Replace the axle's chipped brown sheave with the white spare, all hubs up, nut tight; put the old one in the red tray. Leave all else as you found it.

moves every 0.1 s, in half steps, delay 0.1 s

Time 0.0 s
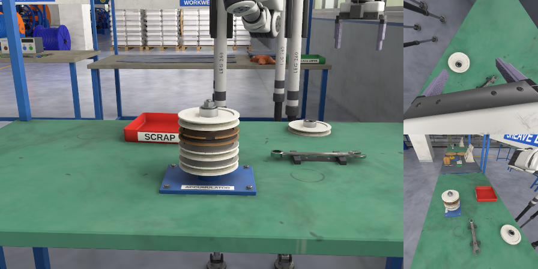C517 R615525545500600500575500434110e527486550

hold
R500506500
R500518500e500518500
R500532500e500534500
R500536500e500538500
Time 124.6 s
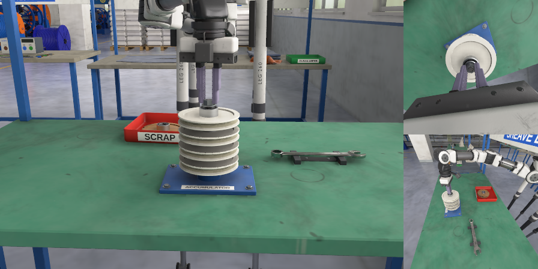C517 R504542450500600500592500462018e469497532

R501500498500624500500
R499500497500622500500e501490503
R498500499500620500500
R500500500500616500500e501486503
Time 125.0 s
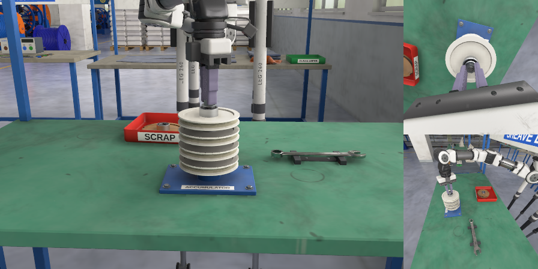C517 R504542450500600500528500404018e469495533

R500500500500602500513
R500500500500562500500
R500500500500524500500
hold
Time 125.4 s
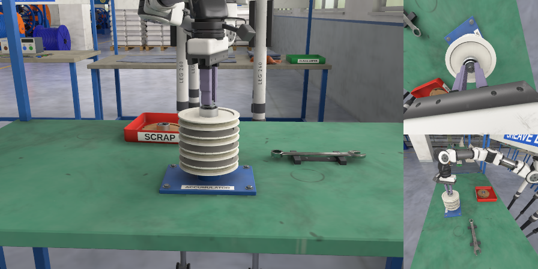C517 R504542450500600500460500408022e469493533

R500500500500492500500
R500500500500456500500
R500500500500418500500e501504498
R500500500500392500500
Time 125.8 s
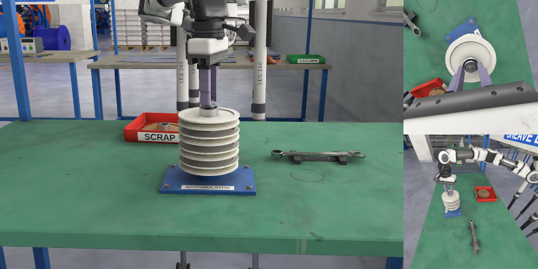C517 R504542450500600500470500405031e469494533

R500498500499382502500e499506497
R500500500500380500500
R498500499500378500500e498510499
R500502500500378500500
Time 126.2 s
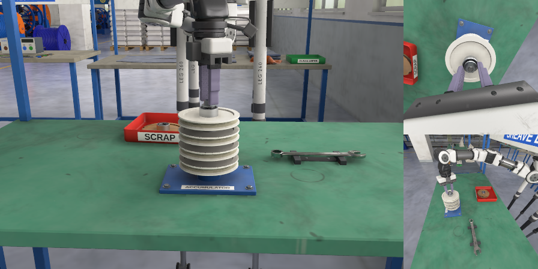C517 R504542450500600500540500408031e469496533

R500500500500378500500e500504500
R500500500500378500500
R500498500500378500500
R500500500500378500500e498508499
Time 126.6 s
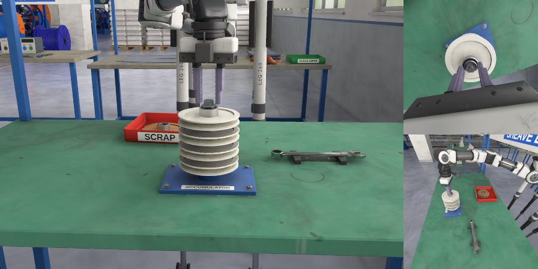C517 R504542450500600500599500484031e469497533

R500502500500378500500
R500500500499378502500e500500500
R500500500500378500500
R500500500500378500500
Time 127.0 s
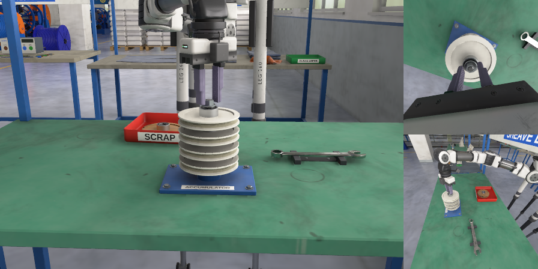C517 R504542450500600500574500567031e469499532

R500502500500378500500e498508499
R500500500500378500500
R500500500500378500500e500502500
R502500501500376500500
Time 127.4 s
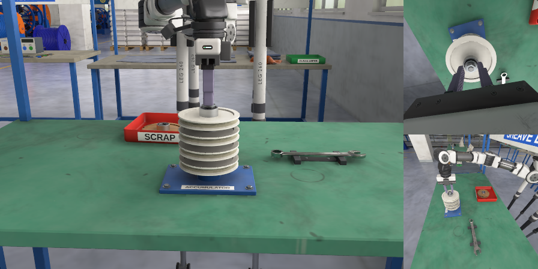C517 R504542450500600500494500600031e469501532

R500500500500376500500e500502500
R500500500500378500500
R500500500500380500500e500504500
R500500500500386500500
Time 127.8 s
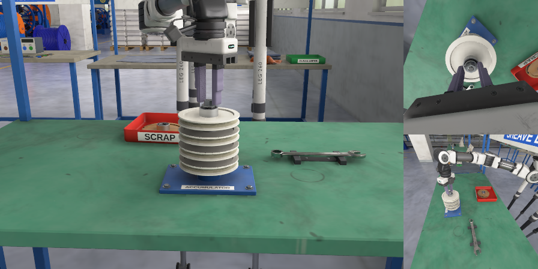C517 R504542450500600500418500558031e469502532

R500500500498398499469e497502501
R500500500498436499500
R498500499500476500500
hold
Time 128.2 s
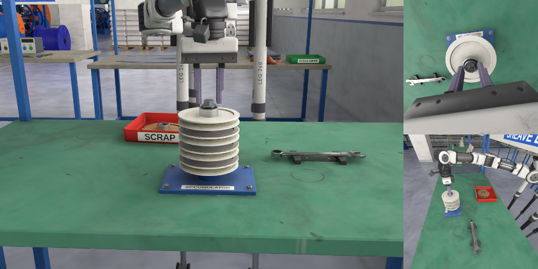C517 R504542450500600500400500492028e468502532

hold
hold
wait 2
R500500500500542500500
R500500500500586500500e499496502
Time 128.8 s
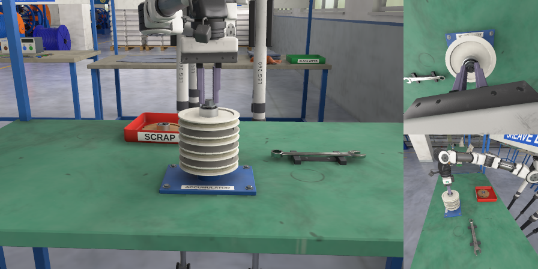C517 R504542450500600500400500491018e469502532

R500500500500612500500
R501500498500618500500e502492501
R501500498500622500500
R501500498500622500500e501492503
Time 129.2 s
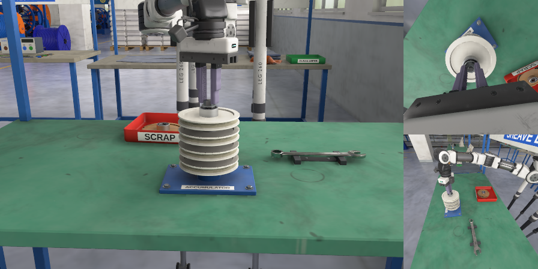C517 R504542450501600500420500559018e469501532

R501500498500622500500
R501500498500622500500e500496500
R501500498500622500500
R501500498500622500500e502492501
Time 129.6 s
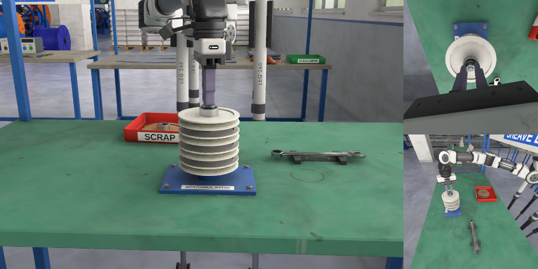C517 R504542450500600500496500600018e469501532

R501500498500622500500
R501500498500622500500e501492503
R501500498500622500500
R501500498500622500500e501492503
